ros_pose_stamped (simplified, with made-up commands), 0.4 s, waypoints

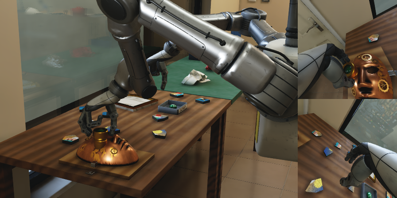R 564 -326 988, 0 0 -100, 100 -9 0, 57, tips 13 14 134, 26 87 135, 7 88 135, -11 43 71. L 615 32 915, 0 -2 -100, -96 -27 1, 56, tips 13 -15 134, 26 -87 135, 7 -87 135, -11 -44 71. Base. Camera 46 1139 1389, 33 -90 -28, -94 -35 2
right_pose: {position: {x: 0.5640, y: -0.3263, z: 0.9877}, orientation: {x: -0.737, y: -0.675, z: -0.001, w: 0.001}}
right_gripper: {position: 0.0572}
right_thumb: {thumb_x: 0.0126, thumb_y: 0.0140, thumb_z: 0.1340}
right_index: {index_x: 0.0261, index_y: 0.0868, index_z: 0.1353}
right_middle: {middle_x: 0.0070, middle_y: 0.0879, middle_z: 0.1351}
right_ring: {ring_x: -0.0107, ring_y: 0.0434, ring_z: 0.0708}
left_pose: {position: {x: 0.6152, y: 0.0316, z: 0.9150}, orientation: {x: 0.797, y: -0.603, z: 0.005, w: 0.010}}
left_gripper: {position: 0.0558}
left_thumb: {thumb_x: 0.0127, thumb_y: -0.0148, thumb_z: 0.1339}
left_index: {index_x: 0.0256, index_y: -0.0865, index_z: 0.1351}
left_middle: {middle_x: 0.0067, middle_y: -0.0870, middle_z: 0.1355}
left_ring: {ring_x: -0.0112, ring_y: -0.0440, ring_z: 0.0708}
base: {forward: 0.0000, left: 0.0000, turn_left: 0.000}

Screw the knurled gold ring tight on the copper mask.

right_pose: {position: {x: 0.5639, y: -0.3264, z: 0.9877}, orientation: {x: -0.737, y: -0.675, z: -0.001, w: 0.001}}
right_gripper: {position: 0.0576}
right_thumb: {thumb_x: 0.0123, thumb_y: 0.0135, thumb_z: 0.1340}
right_index: {index_x: 0.0261, index_y: 0.0870, index_z: 0.1353}
right_middle: {middle_x: 0.0070, middle_y: 0.0879, middle_z: 0.1350}
right_ring: {ring_x: -0.0107, ring_y: 0.0441, ring_z: 0.0704}
left_pose: {position: {x: 0.6130, y: 0.0326, z: 0.9149}, orientation: {x: 0.841, y: -0.541, z: 0.001, w: 0.001}}
left_gripper: {position: 0.0560}
left_thumb: {thumb_x: 0.0128, thumb_y: -0.0146, thumb_z: 0.1339}
left_index: {index_x: 0.0256, index_y: -0.0864, index_z: 0.1351}
left_middle: {middle_x: 0.0069, middle_y: -0.0872, middle_z: 0.1354}
left_ring: {ring_x: -0.0112, ring_y: -0.0439, ring_z: 0.0702}
